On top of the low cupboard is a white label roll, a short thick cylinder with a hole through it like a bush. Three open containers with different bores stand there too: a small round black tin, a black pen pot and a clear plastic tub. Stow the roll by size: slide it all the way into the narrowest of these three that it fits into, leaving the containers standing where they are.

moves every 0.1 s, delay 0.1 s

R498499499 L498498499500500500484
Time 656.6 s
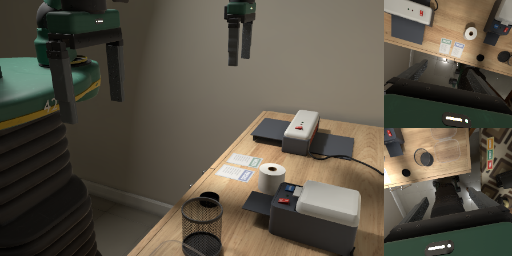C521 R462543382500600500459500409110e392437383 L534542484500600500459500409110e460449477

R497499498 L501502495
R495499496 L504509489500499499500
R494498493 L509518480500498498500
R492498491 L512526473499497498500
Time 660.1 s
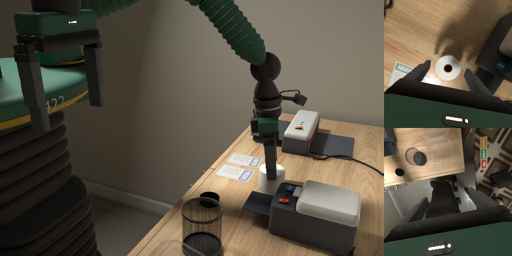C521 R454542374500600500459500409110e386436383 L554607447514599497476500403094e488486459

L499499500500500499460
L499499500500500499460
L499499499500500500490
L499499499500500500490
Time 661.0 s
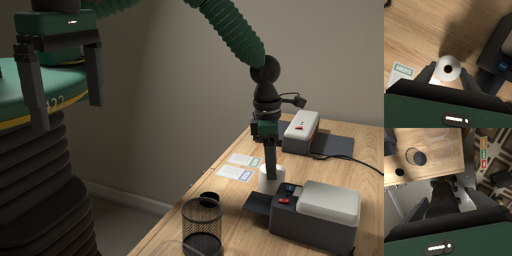C521 R454542374500600500459500409110e386436383 L554608447514599497476500403066e488487459

L498463499
L496454497500501500500
L491448491500503500500
L486449485500505500500
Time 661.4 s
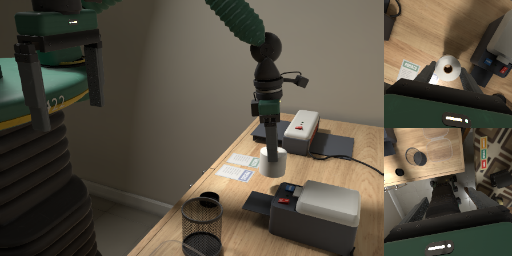C521 R454542374500600500459500409110e386436383 L554593446514599497475500403066e484477459

L479455477500507501500
L473463469500508501500
L469473463500509500500
L465483460500510500500
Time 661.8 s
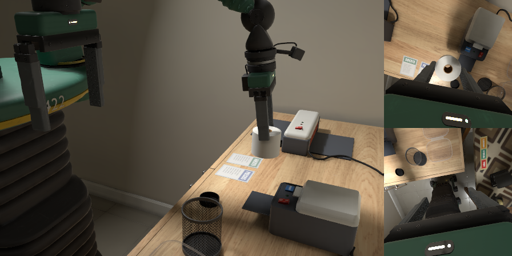C521 R454542374500600500459500409110e386436383 L545576436514599495465500406066e474464457

L463491458500511501500
L463495457500511501500
L464498457500511501500
L464498458500511500500
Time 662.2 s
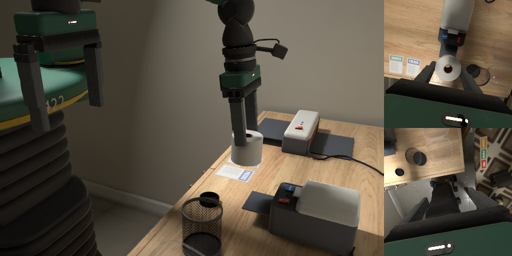C521 R454542374500600500459500409110e386436383 L530573418513599493451500413066e466458451

L463500458500510500500
L464501458500509500500
L465504461500507501500
L469506465499506501500
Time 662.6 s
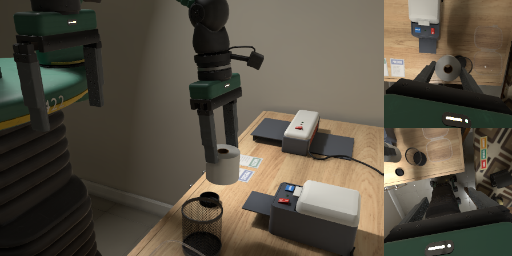C521 R454542374500600500459500409110e386436383 L515574400511599492439500421066e460456444

L476506473499504500500
L484504482
L491501491
hold
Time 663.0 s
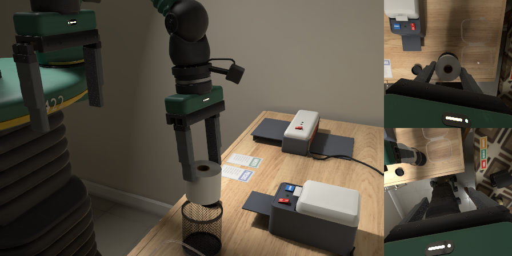C521 R454542373500600500459500409110e386436383 L506577389511599491436500423066e457457438

hold
hold
hold
hold
hold
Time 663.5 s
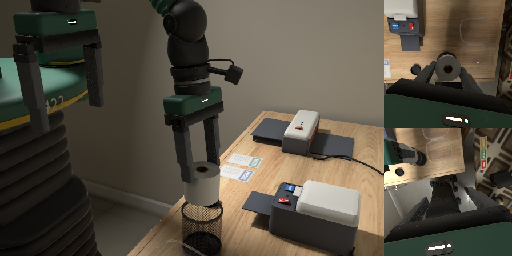C521 R454542373500600500459500409110e386436383 L506577389510599490436499423066e457457438

hold
L500507502
L500516502
L500519502
L499517501
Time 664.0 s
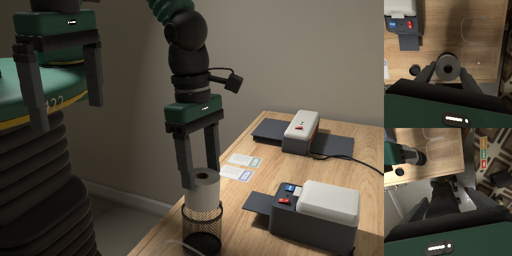C521 R454542373500600500459500409110e386436383 L506581390510599491436499423066e458459437

L499516501
L499515501
L499515500
L499515501
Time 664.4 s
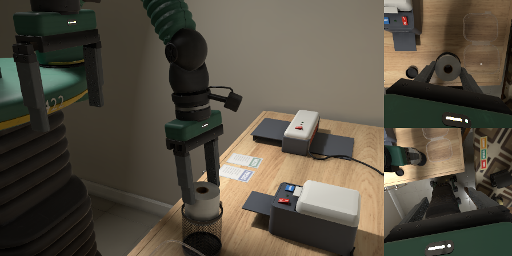C521 R454542373500600500459500409110e386436383 L506589390510599491436499423066e461463434

L500514501
L499511501
L499506501
hold
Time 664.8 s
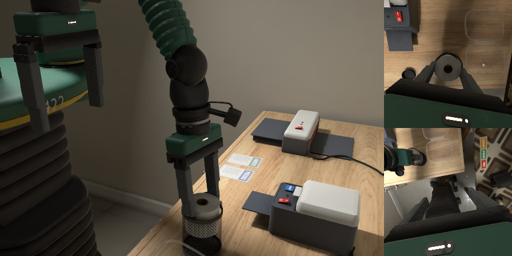C521 R454542373500600500459500409110e386436383 L506595390510599490436499423066e463467432

hold
hold
L499498500500500500512
hold
hold
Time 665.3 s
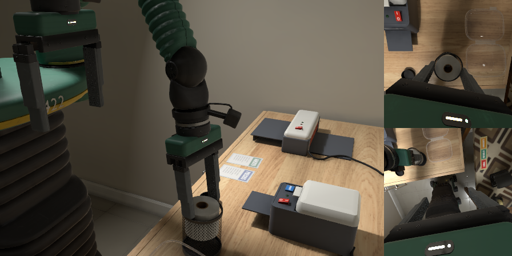C521 R454542373500600500459500409110e386436383 L506595389511599490436499423077e463468432

hold
L499494501500500500532
L499486501
L499477502
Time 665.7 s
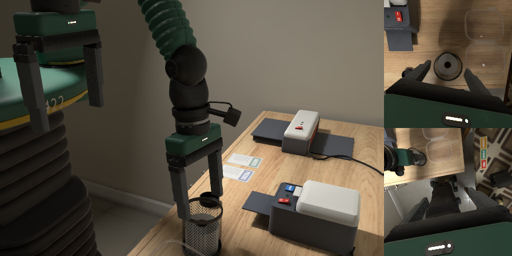C521 R454542373500600500459500409110e386436383 L506594389510599491436499423099e463467432

L498468502
L497463503
L495462504
L495467504
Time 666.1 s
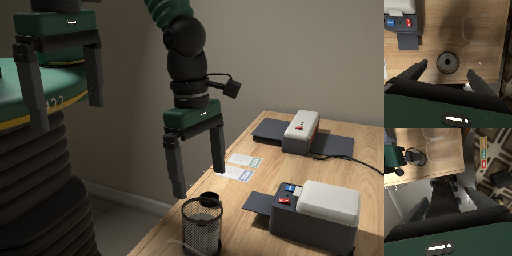C521 R454542373500600500459500409110e386436383 L505581390511599490436499423110e458460436

L496474502
L497484502
L498492501
hold
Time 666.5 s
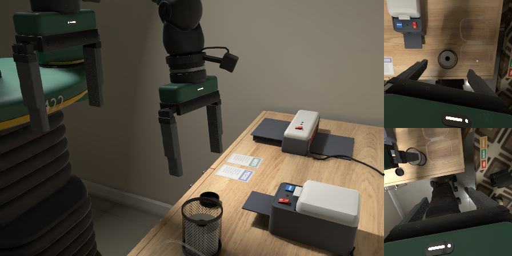C521 R454542373500600500459500409110e386436383 L504572391511599490436499423110e454454440

hold
hold
hold
hold
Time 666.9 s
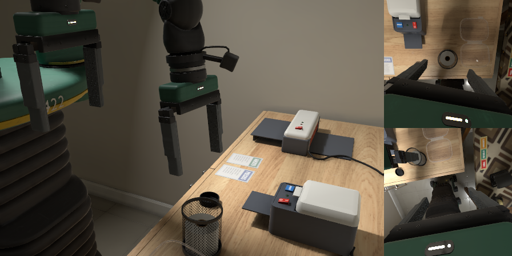C521 R454542373500600500459500409110e386436383 L504572391510599491436499423110e454454441

hold
hold
hold
hold
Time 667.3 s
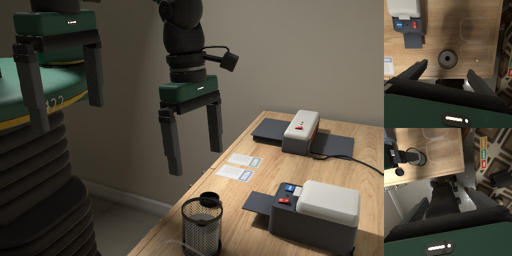C521 R454542373500600500459500409110e386436383 L504572391510599491436499423110e454454441

done
